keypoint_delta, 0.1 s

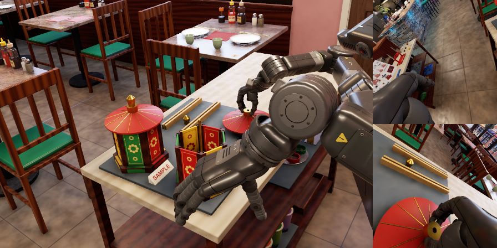R 183 667 1200, 0 100 0, -62 0 79, 24, tips 16 28 124, 23 67 125, 6 68 125, -10 40 63, -21 40 57. L 24 403 412, 0 100 0, 98 0 -18, 96, tips 15 12 123, 21 -106 124, 4 -106 125, -13 -107 122, -28 -104 102. Base. Camera 748, -4 51 86, 100 8 0

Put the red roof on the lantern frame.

R480457468493499513508499487t502526491i498486496m499485494r500500498l500500498 L500500500 B500500500
